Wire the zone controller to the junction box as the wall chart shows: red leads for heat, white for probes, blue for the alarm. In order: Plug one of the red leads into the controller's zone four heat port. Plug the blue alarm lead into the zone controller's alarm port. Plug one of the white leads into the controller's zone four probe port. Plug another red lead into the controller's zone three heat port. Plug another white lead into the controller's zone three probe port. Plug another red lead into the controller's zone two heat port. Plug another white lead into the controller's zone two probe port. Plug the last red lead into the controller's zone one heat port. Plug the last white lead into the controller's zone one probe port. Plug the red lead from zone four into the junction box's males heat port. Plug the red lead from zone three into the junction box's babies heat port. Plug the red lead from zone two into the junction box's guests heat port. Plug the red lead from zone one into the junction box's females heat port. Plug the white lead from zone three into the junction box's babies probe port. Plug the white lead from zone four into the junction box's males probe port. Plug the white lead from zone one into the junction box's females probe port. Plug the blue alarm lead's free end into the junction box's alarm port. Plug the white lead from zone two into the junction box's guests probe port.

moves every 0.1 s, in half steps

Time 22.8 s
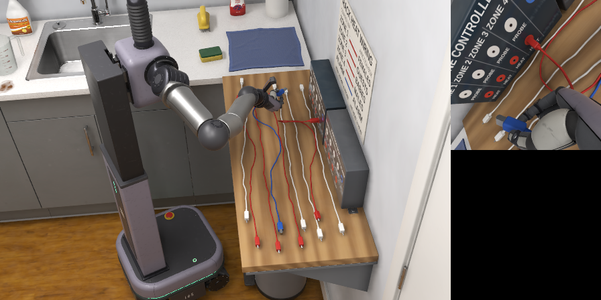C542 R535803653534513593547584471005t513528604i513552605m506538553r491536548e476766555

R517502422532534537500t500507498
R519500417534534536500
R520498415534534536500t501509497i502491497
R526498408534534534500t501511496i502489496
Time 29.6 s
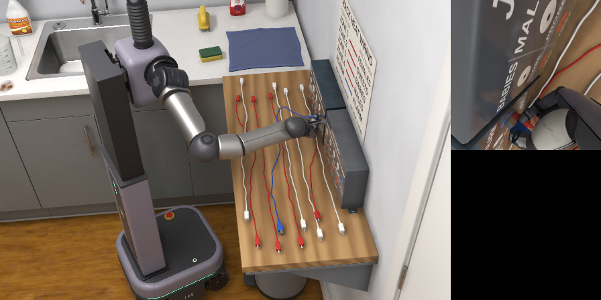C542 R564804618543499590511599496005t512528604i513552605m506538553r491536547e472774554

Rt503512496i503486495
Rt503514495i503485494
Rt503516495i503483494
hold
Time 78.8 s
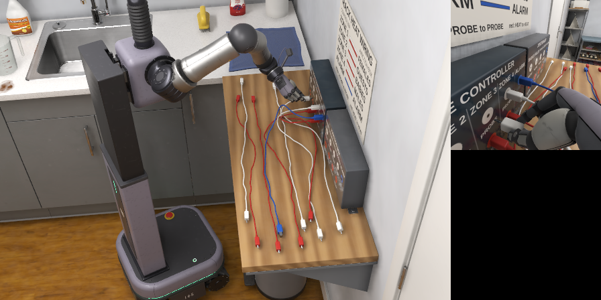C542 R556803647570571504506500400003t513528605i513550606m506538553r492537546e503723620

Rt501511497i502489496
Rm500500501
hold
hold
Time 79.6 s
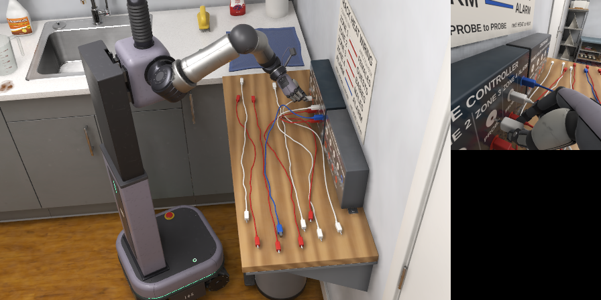C542 R557803647568573503505500400003t514528605i514549606m506538554r492536547e503723620

R504496502
R508498501
R510498503
R512500503
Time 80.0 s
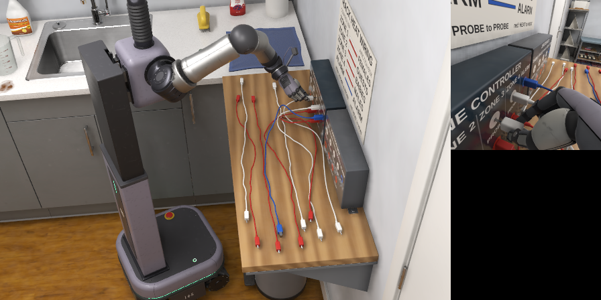C542 R558803647568574503505500400003t513528605i514549606m506538554r492536547e503723620

hold
R506498503t501513496i501487496
Rt503514496i502486495m500500499
Rt503516495i502484494
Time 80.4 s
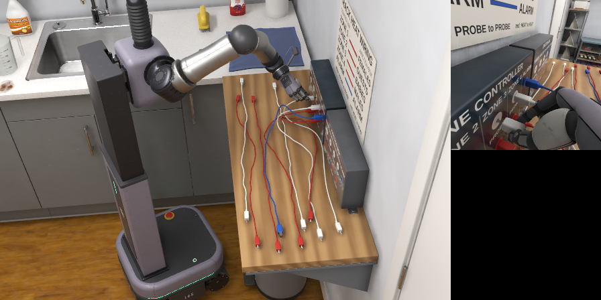C542 R559803647568574503505500400003t512528605i513550606m506538553r492536547e503724620

Rt503517494i503482493r500500499
Rt504522491i504478490
R506500503502502500500t506532484i507468482m500500501r500499500
R509500505504504500500t506535482i508466479
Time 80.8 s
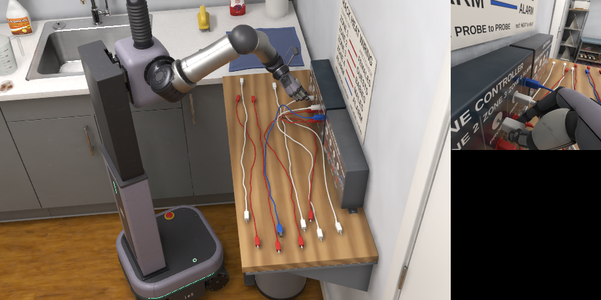C542 R559803647568574503505500400002t512529605i513549606m506538553r492536547e503724620

R515500506508510499500t506535481i508465478m499500500
R519500508512514501500m500500499r500501500
R523500507514516500500i508466479
R527500507516514500500
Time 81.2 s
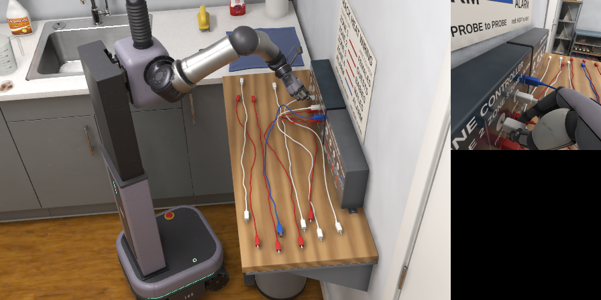C542 R561803648567574503497506400001t511530605i513549606m506538553r492536547e504725620

R531502509512512499500
R533502508510508499500
Rt510533482
R523504507t509533482
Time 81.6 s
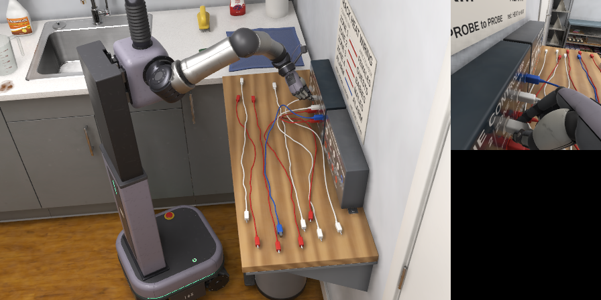C542 R563802648567574503491512401000t507531604i513550606m506538553r492537547e505726620

hold
hold
hold
R513504505494492499500t509525489i506471486
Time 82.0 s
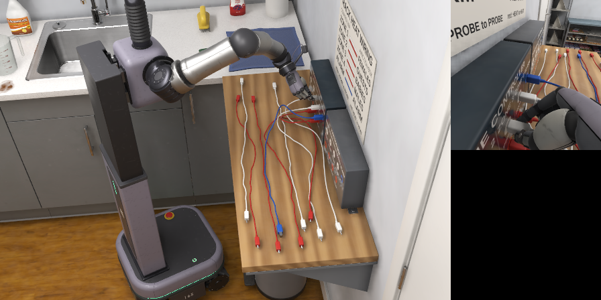C542 R563802648567574503491512401000t505532603i513551606m506538553r492537547e505727620

R506502503490486497500t503509498i502489497
R502500502486482498500t500499500i500501500
R498498500484482498500t500498500i500502500
R494498499486484500500t500497499i500502499
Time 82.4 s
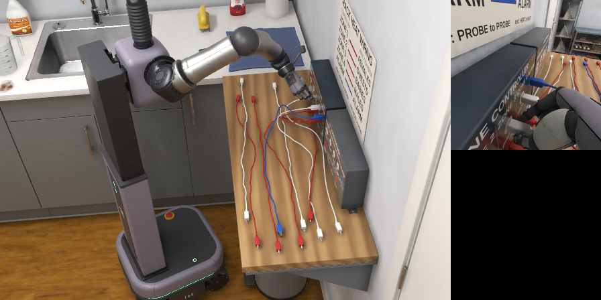C542 R563802648568573503498507400002t505531604i513553607m506538553r492537547e504725620

R488492499488488499500t500496499i499503499
R472476505494488499500t504492500i500505499m500499504r500498503
R453462515498484498500t506493501i500503499r500498505
R437468531500470498500t506496502i500501500m500499507r500498506
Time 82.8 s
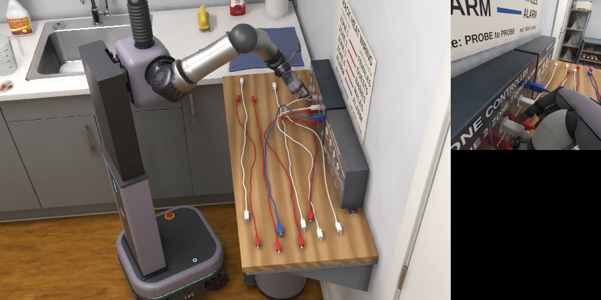C542 R560799649568573505508500400012t508523603i513557605m506537555r492535550e502722620

R426486543500456500500t504499501i500499500m499499506r500499505
R427504549500446500500m499500505
R433514548502442500500m500500502r500500502
R441518545502442500500m500501501
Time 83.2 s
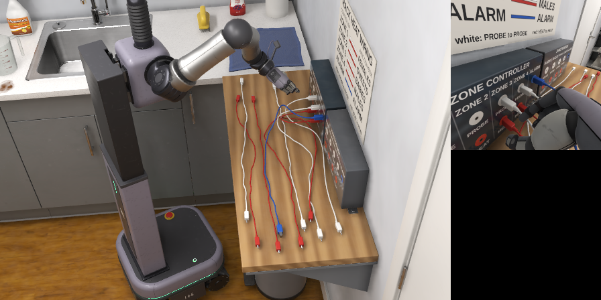C542 R548799657564573525536500407012t512522604i513557605m505536561r492534554e498716617

R445518545502442500500m500500501r500500501e498496482
R446518542502440500500
R448518542502440498500m500500501
R450518542502440498500
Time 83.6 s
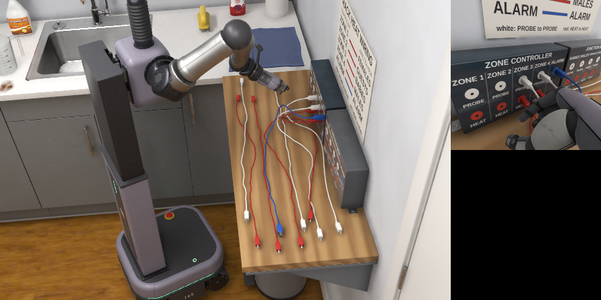C542 R538802665551572546566501425012t512522604i513557605m505536562r492534555e498716614

R450518542502442500500
R451518544500442500500
R451518544500440500500
R451518544502440500500
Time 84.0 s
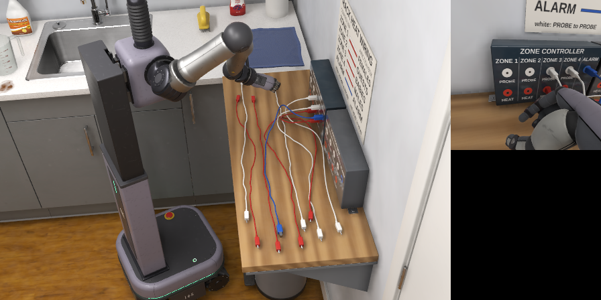C542 R530805672535572560586501449012t512522604i513557605m505536562r492534555e499717612

R451518546502440500500
R449522548502442498500
R448526554502442498500
R445534561502440500500
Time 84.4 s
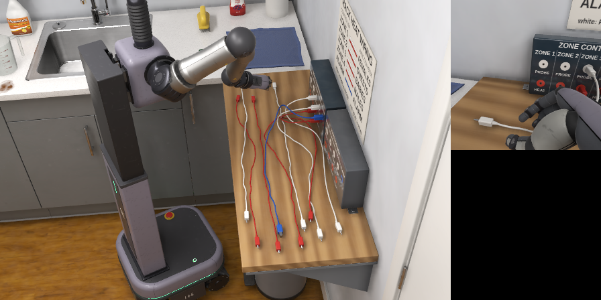C542 R520809681509571570599500487012t512522604i513557605m505536562r492534555e501720611

R445542565502444500500
R454550560502460500500
R468552552500478500500
R482538534
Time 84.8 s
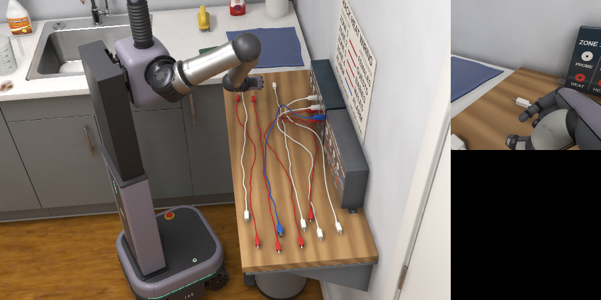C542 R512817691491571570599500513012t512522604i513557605m505536562r492534555e506728616

hold
hold
hold
R498500500 B499499499
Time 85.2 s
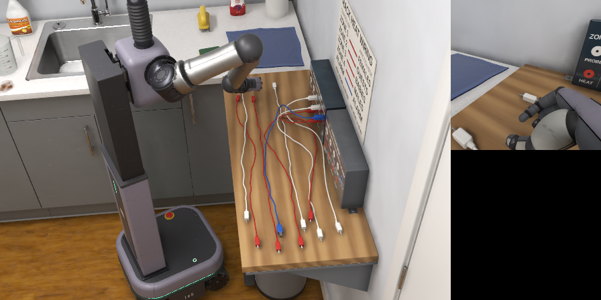C542 R511820693490571570599500514012t512522604i513557605m505536562r492534555e507730619

B494495489
B485488474
B478482463
B478482464
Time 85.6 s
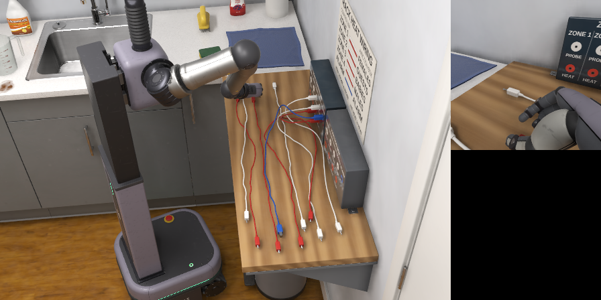C542 R511820681495571570600500507012t512522604i513557605m505536562r492534555e502731606

B486489477
hold
hold
hold
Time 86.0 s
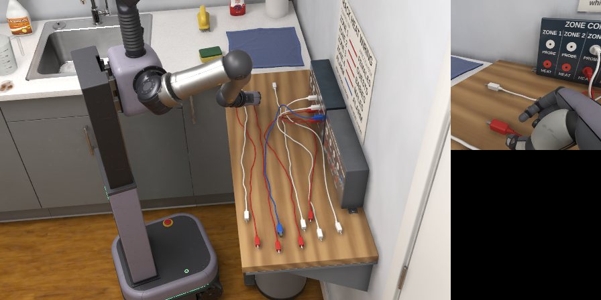C542 R510820672498571571600500503012t512522604i513557605m505536562r492534555e498731598

hold
hold
hold
hold
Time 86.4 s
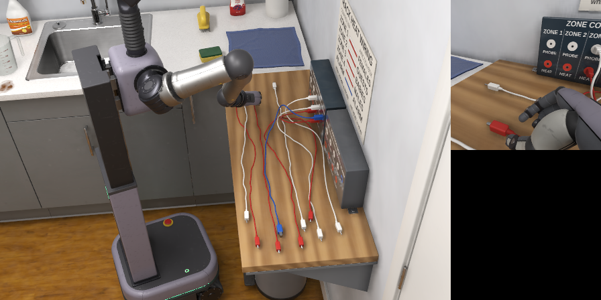C542 R510820672498571571600500503012t512522604i513557605m505536562r492534555e498731598

hold
hold
hold
R502500518
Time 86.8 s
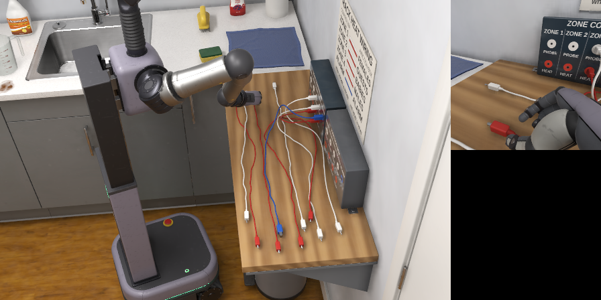C542 R510820672498571571600500503012t512522604i513557605m505536562r492534555e498731598

R506506536500498500500
R508518545
R507530541500498498500t500504500i500495500
R504536528t500505500
